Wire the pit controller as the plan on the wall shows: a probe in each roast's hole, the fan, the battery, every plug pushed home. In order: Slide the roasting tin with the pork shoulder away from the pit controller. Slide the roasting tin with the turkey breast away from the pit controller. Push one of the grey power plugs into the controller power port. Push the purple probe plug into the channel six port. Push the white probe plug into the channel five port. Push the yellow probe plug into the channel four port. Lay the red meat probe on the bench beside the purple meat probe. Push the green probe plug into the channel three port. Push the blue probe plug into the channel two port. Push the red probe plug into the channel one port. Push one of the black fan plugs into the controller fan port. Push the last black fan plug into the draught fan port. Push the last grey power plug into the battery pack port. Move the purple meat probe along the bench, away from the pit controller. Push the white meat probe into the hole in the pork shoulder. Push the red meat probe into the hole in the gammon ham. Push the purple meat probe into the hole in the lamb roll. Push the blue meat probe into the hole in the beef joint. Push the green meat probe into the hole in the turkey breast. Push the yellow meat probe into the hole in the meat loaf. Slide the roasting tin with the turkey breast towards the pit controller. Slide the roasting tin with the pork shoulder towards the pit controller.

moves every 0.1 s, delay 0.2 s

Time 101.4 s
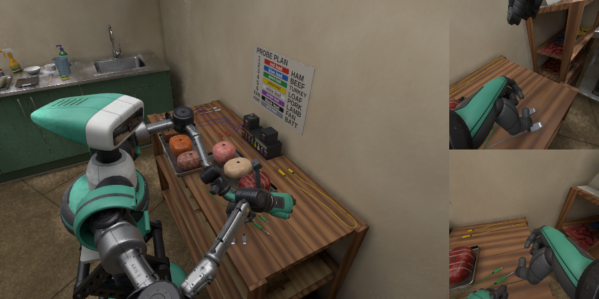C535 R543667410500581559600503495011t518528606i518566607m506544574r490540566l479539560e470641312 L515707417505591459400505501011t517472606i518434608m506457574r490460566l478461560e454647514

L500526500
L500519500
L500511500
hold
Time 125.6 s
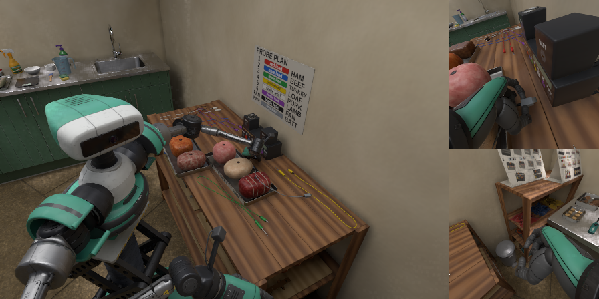C535 R517667339529581551585503447011t518528606i518566607m506544574r490540566l479539560e406641290 L542722544533592520554499416004t518467606i521440609m506455562r490457556l478458551e459661529

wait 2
L506500503502500498500
L512501507503500497500
L514501508503500497500
L511500506
L507500503501500499500t502489494i500513492
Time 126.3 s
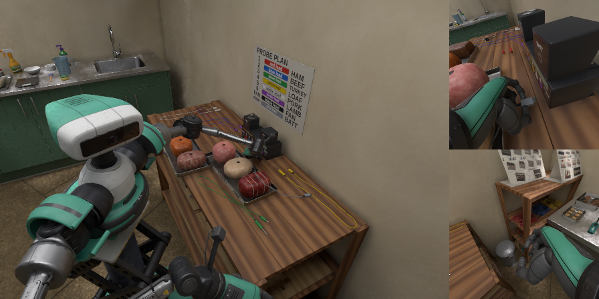C535 R517667339529581551585503447011t518528606i518566607m506544574r490540566l479539560e406641290 L545722546535591523554500416004t518467606i521440609m506455562r490457556l478459551e461662527

hold
hold
L499499500
hold
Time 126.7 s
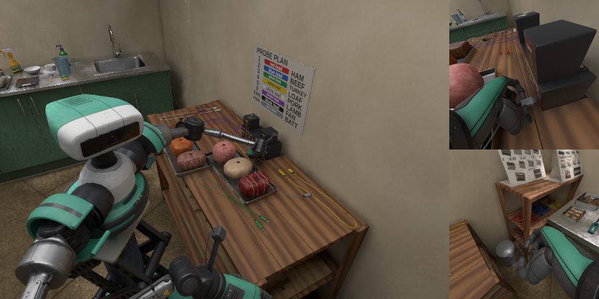C535 R517667339529581551585503447011t518528606i518566607m506544574r490540566l479539560e406641290 L548722547536590524554500416004t519467606i522440609m506455562r490457556l478459551e462663526

hold
L501499501499500503500
L501499502497500506500
L502499501496500507500
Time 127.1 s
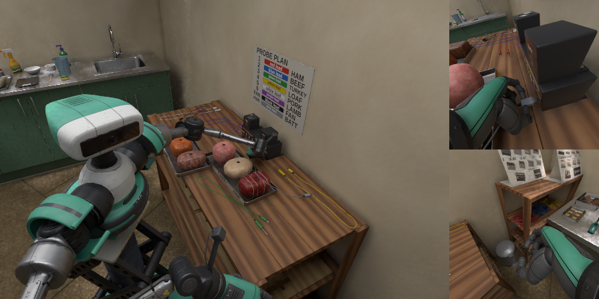C535 R517667339529581551585503447011t518528606i518566607m506544574r490540566l479539560e406641290 L548722547536590524554501416004t519467606i522440609m506455562r490457556l478459551e463663526

L501500501496500506500
L502499501
L503499502
L504500502
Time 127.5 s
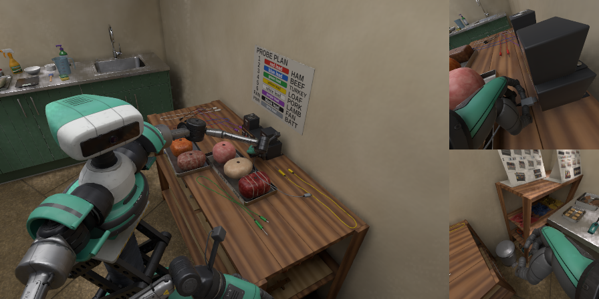C535 R517667339529581551585503447011t518528606i518566607m506544574r490540566l479539560e406641290 L548722548528594519554501416004t519467606i522440609m506455562r490457556l478459551e465663523

L505500502
L506500502t503486493i500516490
L507500502t504484491i500518488
L508499501t504481489i502520487
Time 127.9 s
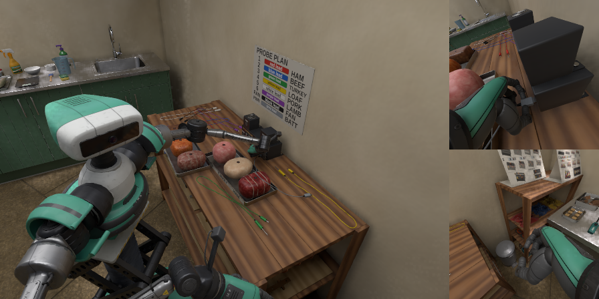C535 R517667339529581551585503447011t518528606i518566607m506544574r490540566l479539560e406641290 L549722548528594519554501416004t518467606i522440609m506455562r490457556l478459551e467664522

L508499502500500500500t504478486i505521486
L508500503t504476485i506523484
L508502502t505475484i506524483
L507503503
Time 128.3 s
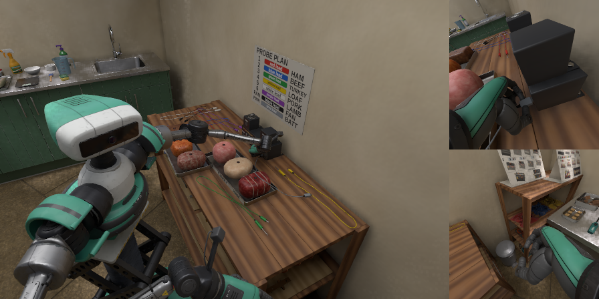C535 R517667339529581551585503447011t518528606i518566607m506544574r490540566l479539560e406641290 L551721548527594519554501416005t519467606i518440609m506455562r490457556l478459551e468664520

L506503504
L506502506
L505500506
L505498505
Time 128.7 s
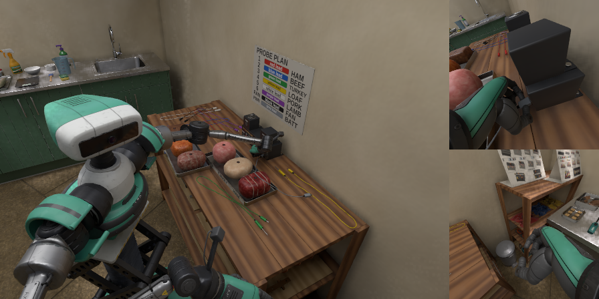C535 R517667339529581551585503447011t518528606i518566607m506544574r490540566l479539560e406641290 L552722548527594519554501416005t520467607i518440609m506455562r490457556l478459551e469664519

L504497504
L505498503t501475484i506524482
L504501503
L500501502
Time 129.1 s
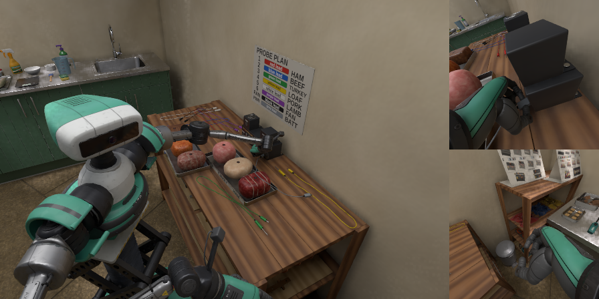C535 R517667339529581551585503447011t518528606i518566607m506544574r490540566l479539560e406641290 L552722549527594519554501416004t520467607i518440609m506455562r490457556l478459551e469664519

L496501501
hold
L497501501
hold
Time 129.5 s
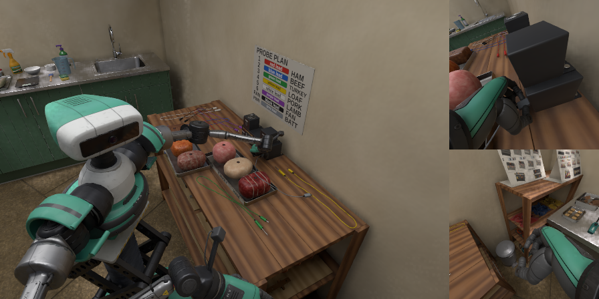C535 R517667339529581551585503447011t518528606i518566607m506544574r490540566l479539560e406641290 L552722549528594519554501416005t519467607i518440609m506455562r490457556l478459551e468664520

hold
L498501501
L498501501
hold
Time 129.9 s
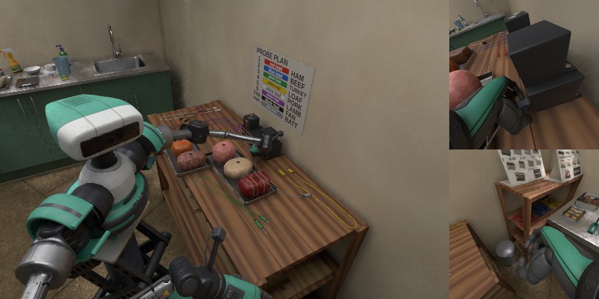C535 R517667339529581551585503447011t518528606i518566607m506544574r490540566l479539560e406641290 L551722549528594519554501416005t519467607i518440609m506455562r490457556l478459551e468664521

Lt502479486i505521485l500499500
Lt501483490i504518489m500499499r500499498l500499499
Lt500487493i503514492
Lt500488493i503513492r500500499
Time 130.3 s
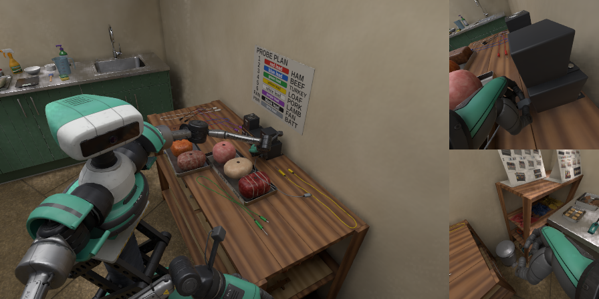C535 R517667339529581551585503447011t518528606i518566607m506544574r490540566l479539560e406641290 L551722549528594519554501416005t519467607i518440609m506455562r490457556l478458550e468664521

Lr500501500l500500501
Lt501486492i501515490m500501501r500501501
L500500499t501487493i500514491
L495500497t502487494
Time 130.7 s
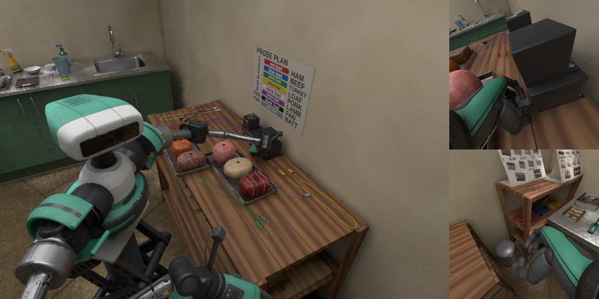C535 R517667339529581551585503447011t518528606i518566607m506544574r490540566l479539560e406641290 L551722549528594519554501416005t518467606i521440609m506454561r490457555l477458550e468664521

L490499494t503485492i498516489
L487499494
L488500494t505488494i495513492
L492500496i501513493
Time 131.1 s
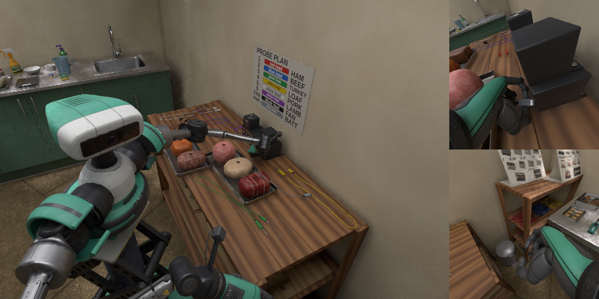C535 R517667339529581551585503447011t518528606i518566607m506544574r490540566l479539560e406641290 L548722547528594519554501416004t518467606i522441609m506455562r490457556l477458551e465663524

Lt501488493i501512493
hold
hold
hold
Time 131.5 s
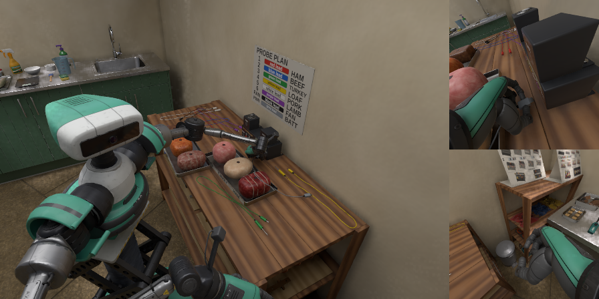C535 R517667339529581551585503447011t518528606i518566607m506544574r490540566l479539560e406641290 L545722546528594519554501416005t520468607i518440609m506455562r490457556l477458551e463663525

L503486498500501500500
L506472495
L511459491500502499500e505487499
L515455487501503499500e509487495
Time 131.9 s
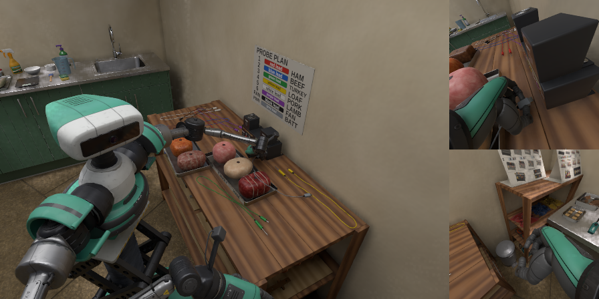C535 R517667339529581551585503447011t518528606i518566607m506544574r490540566l479539560e406641290 L546719546528594519553501415005t520468607i518440609m506455562r490457556l477458551e464662525

L524462480501504499500e518491486
L530479475501503498500t501486493i503513493l501501500
L526509479501503498500t501484491i503515491
L516535487500503498500t501486493i503513493l501500500
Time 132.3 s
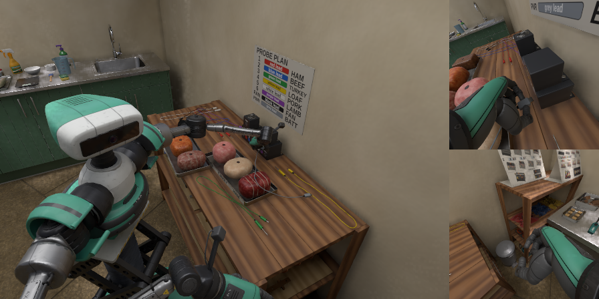C535 R517667339529581551585503447011t518528606i518566607m506544574r490540566l479539560e406641290 L554703539530594518550501413005t520468607i518440609m506455562r490457556l477458551e470658520

L507549495500502499500i501513492
L501548499500501499500t502484492i500516490
L499536500t502482490i500518488
L499524500t503479488i501520486
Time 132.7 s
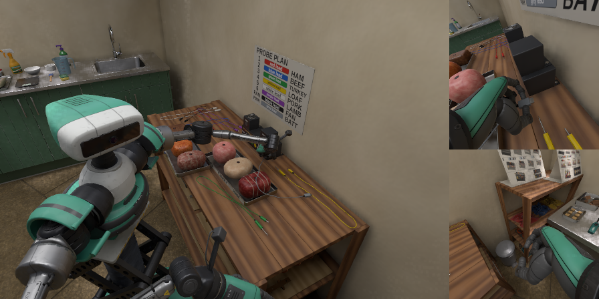C535 R517667339529581551585503447011t518528606i518566607m506544574r490540566l479539560e406641290 L560716534532593518547500412004t520467606i523441609m506455562r490457556l478458550e473665514

L500516500t503477485i504522484
L500513500t502480488i504518488
L500508500t502485492i503514492m500499499r500499499l500500499
Lt501488494i502512494
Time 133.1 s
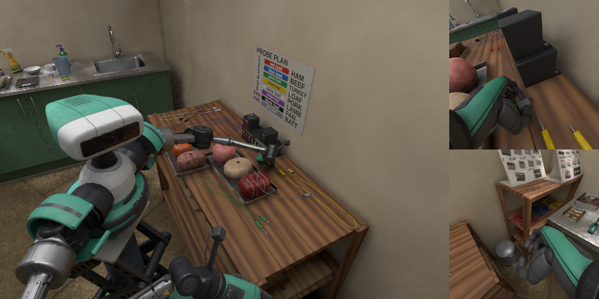C535 R517667339529581551585503447011t518528606i518566607m506544574r490540566l479539560e406641290 L560727534533593518547500412005t521467607i518440609m506455562r490457556l478458550e473668513

hold
Lm500500501l500500501
Lt501491495i502509495l500500501
Lt500497499i500503499m500501500
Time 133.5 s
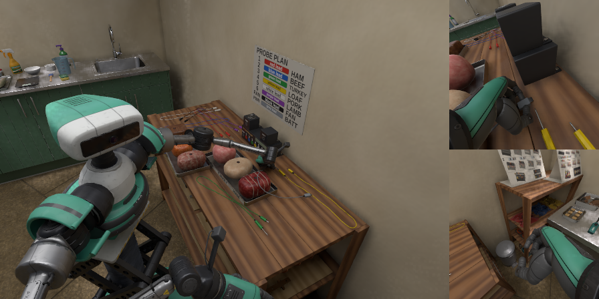C535 R517667339529581551585503447011t518528606i518566607m506544574r490540566l479539560e406641290 L560728534533593518547500412005t521468607i518441609m506454562r490456555l478458550e473668512

Lt500501500i500499500m500500499l500500499
Lt500501500
Lt500502500i500498500
Lt500503500i500498500
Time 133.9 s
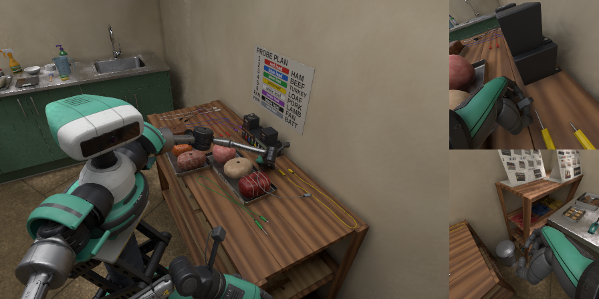C535 R517667339529581551585503447011t518528606i518566607m506544574r490540566l479539560e406641290 L560728534533593517547500412007t521469607i518439609m506454561r490456555l477458550e473668513

Lt499505501i499494499m500501503r500501502l501500501
Lt498503500i500496499m500502507r500502506l501501503
Lt498500499m500502508r500502504l501502504
Lt498499499m500501507r500502506l501502507
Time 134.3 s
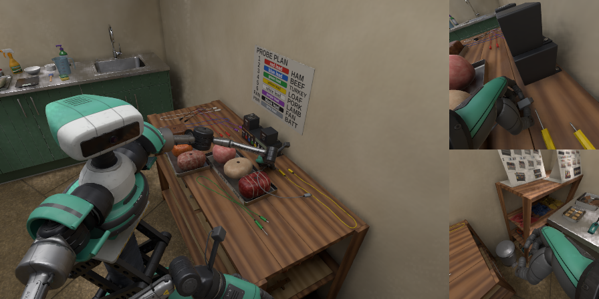C535 R517667339529581551585503447011t518528606i518566607m506544574r490540566l479539560e406641290 L560728534533593518547500412013t520473607i517434608m506456564r490457557l478458551e473668513

L499499500m500500506r500500504l500501504
L499494500r500500504
L500487499r500500502l500500502
L501477497500501500500m500500501r500500502e500489505
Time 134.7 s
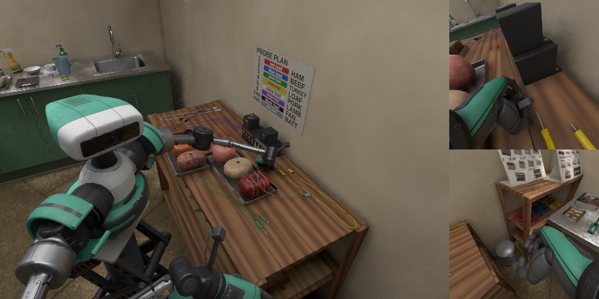C535 R517667339529581551585503447011t518528606i518566607m506544574r490540566l479539560e406641290 L560727535533593518547500412012t518472606i518434608m506457573r490459563l478460556e473668513

L503469494r500500502
L508461487500503499500r500501501l501500501
L512458480500505499500t499500500r500501501l501500501
L516457475501506499500
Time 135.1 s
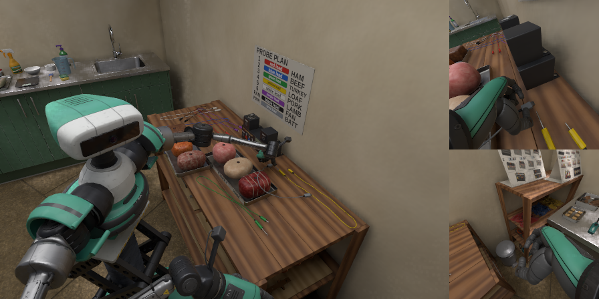C535 R517667339529581551585503447011t518528606i518566607m506544574r490540566l479539560e406641290 L561716532533593517545500411012t518472606i518434608m506457574r490459565l478460558e474663514

L518458472501506498500l500501501
L518459471501507498500
L517460473501507499500
L514467478500506499500
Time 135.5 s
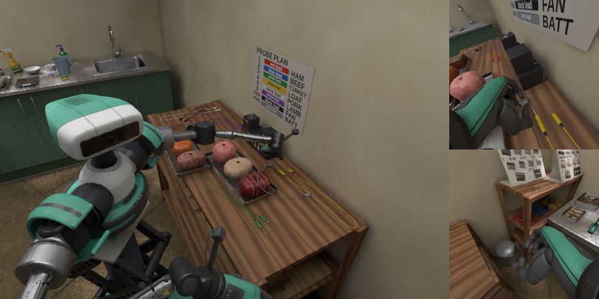C535 R517667339529581551585503447011t518528606i518566607m506544574r490540566l479539560e406641290 L568698521537592515537500407012t517472606i518434608m506457574r490460566l479461559e478659510

L511476484500504499500e507487491
L506487492e504492495
hold
hold
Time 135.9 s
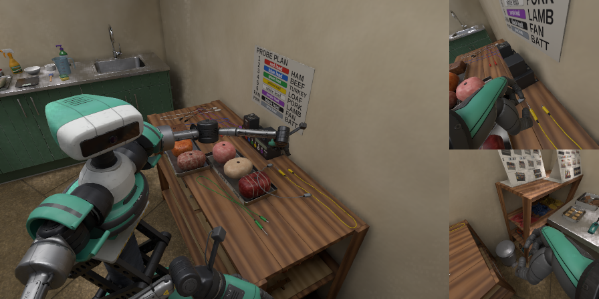C535 R517667339529581551585503447011t518528606i518566607m506544574r490540566l479539560e406641290 L573688514538591513531500405012t517472606i518434608m506457574r490460566l479461559e481654506

hold
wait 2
B502498505
B506491519
B513483537
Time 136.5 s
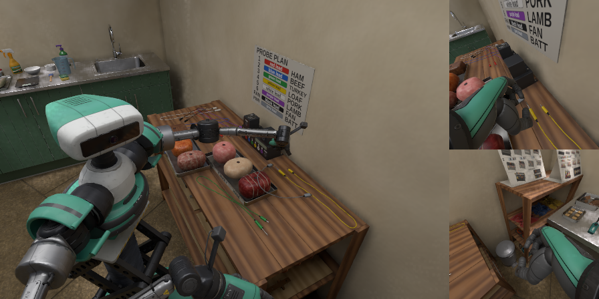C535 R517667339529581551585503447011t518528606i518566607m506544574r490540566l479539560e406641289 L573688514539591513532500405012t517472606i518434608m506457574r490460566l479461559e481654506

B517478548
B518479549
B513483539
B507491521
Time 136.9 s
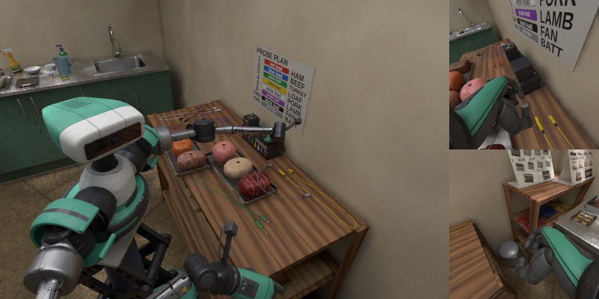C535 R529667344524581554590503456011t518528606i518566607m506544574r490540566l479539560e426641283 L566688524537591517541500409012t517472606i518434608m506457574r490460566l479461559e475654507

hold
hold
L498499501
hold
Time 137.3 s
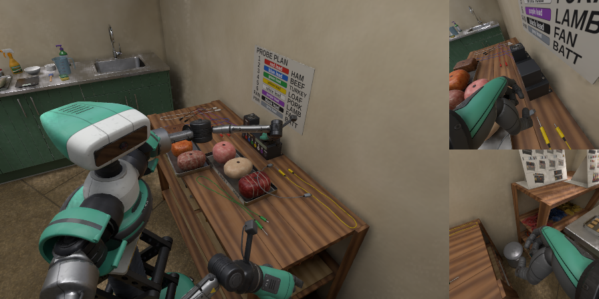C535 R534667348520581555592503461011t518528606i518566607m506544574r490540566l479539560e432641281 L562688529536591519546500411012t517472606i518434608m506457574r490460566l479461559e472654507

hold
hold
hold
hold
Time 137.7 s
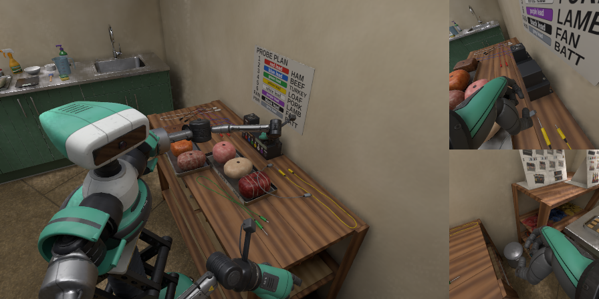C535 R535667347520581555592503461011t518528606i518566607m506544574r490540566l479539560e432641281 L562688529536591519546500411012t517472606i518434608m506457574r490460566l479461559e473654507

hold
hold
L500513500
L500527501
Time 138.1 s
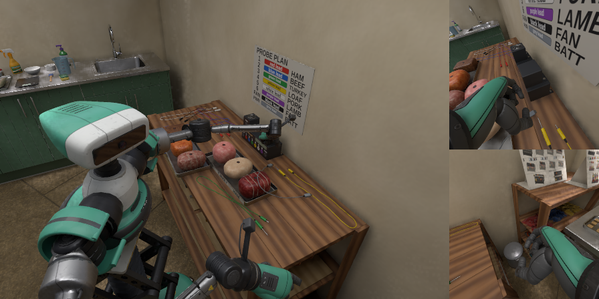C535 R534667348521581555592503461011t518528606i518566607m506544574r490540566l479539560e432641281 L562688529536591519546500411012t517472606i518434608m506457574r490460566l479461559e472654507

L499543501
L500550501
L499551501
L500545501
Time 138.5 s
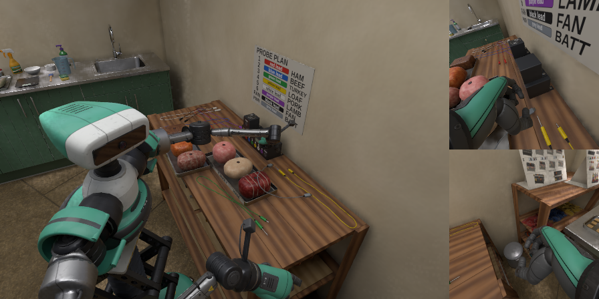C535 R534667348521581555592503461011t518528606i518566607m506544574r490540566l479539560e432641281 L562700529536591519546500411012t517472606i518434608m506457574r490460566l479461559e472660506

L500535500
L499525500
L499513500
hold
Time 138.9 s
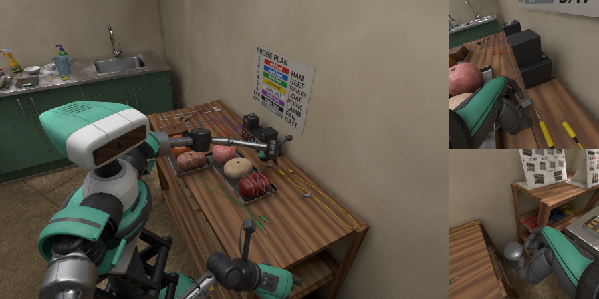C535 R534667348521581555592503461011t518528606i518566607m506544574r490540566l479539560e432641281 L562717530536591519546500411012t517472606i518434608m506457574r490460566l479461559e472666504

L500500500
L500499500500499500500
Le501496500
hold
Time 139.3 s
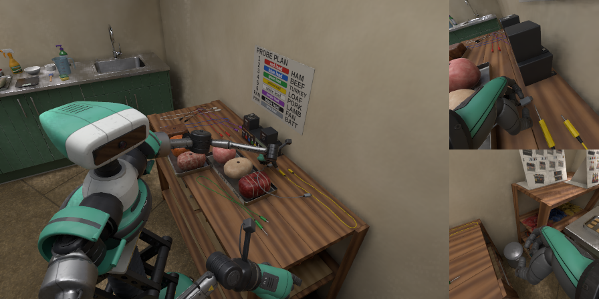C535 R534667348521581555592503461011t518528606i518566607m506544574r490540566l479539560e432641281 L562720530536591519546500411012t517472606i518434608m506457574r490460566l479461559e472667503

hold
hold
hold
hold
L499500500
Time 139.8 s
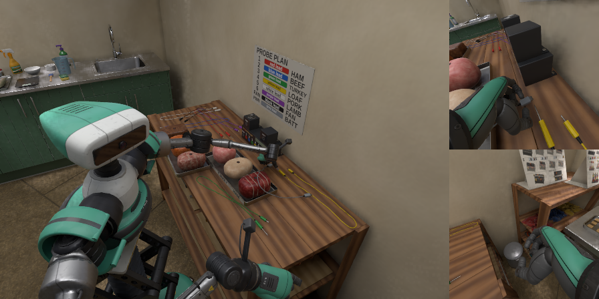C535 R534667348521581555592503461011t518528606i518566607m506544574r490540566l479539560e432641281 L562720530536591519547500412012t517472606i518434608m506457574r490460566l479461559e472666504

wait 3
L498504503500497500500
L496509506500494500500
L495513507500491500500
L495513507501491500500
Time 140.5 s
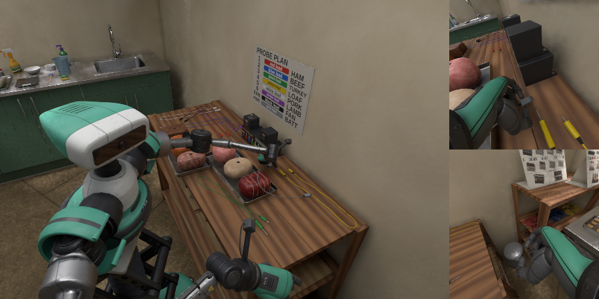C535 R534667348521581555592503461011t518528606i518566607m506544574r490540566l479539560e432641281 L561721530535591520549500413012t517472606i518434608m506457574r490460566l479461559e473666503

L496512505501494500500
L497511504500497500500
L499509502
L500508501
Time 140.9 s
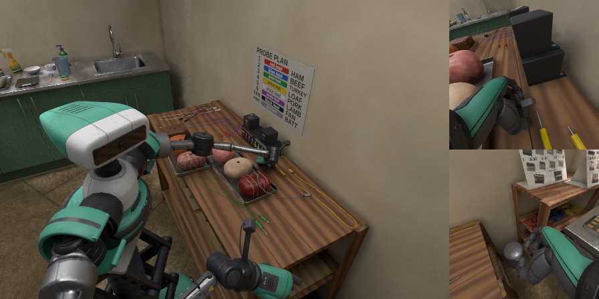C535 R534667348521581555592503461011t518528606i518566607m506544574r490540566l479539560e432641281 L559726533533591524557501418012t517472606i518434608m506457574r490460566l479461559e474668499

L500505500
hold
Li499500500
hold
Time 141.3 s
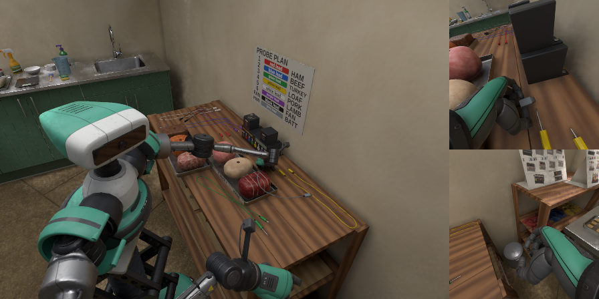C535 R534667347521581555592503461011t518528606i518566607m506544574r490540566l479539560e432641281 L559728534533591524558500418011t518472606i518434608m506457574r490460566l479461559e475669498

hold
Lt500497500i500502500
Lt500495500i501505500
hold
Li501504500
Lt499500500i499500500
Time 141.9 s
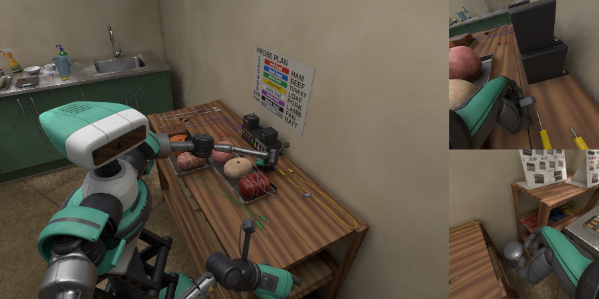C535 R534667348521581555592503461011t518528606i518566607m506544574r490540566l479539560e432641281 L559728533533591524558500418006t518469606i518438607m506457574r490460566l479461559e475669498

L500502500t500494497i501508496m500500499r500500499l500499499
Lt501484491i503516490m500500497r500500497l501500497
Lt503476486i505523485l501499497
L500500500m500500497r500500497
L500496500m500500497r500500497l501500498
